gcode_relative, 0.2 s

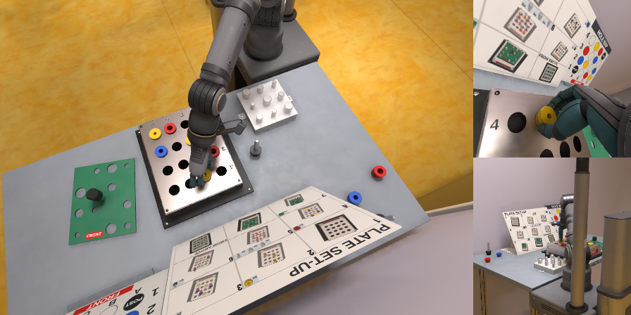R 475 -376 76, 0 0 -100, 72 -70 0, 27, tips 12 20 104, 18 60 105, 3 59 105. Base. Camera 684 -367 660, -35 14 -93, 39 92 -1

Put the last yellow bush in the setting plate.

G91 G1 X-0.1 Y0.4 Z-1.5 A0.0 B0.0 C0.0 S12.3
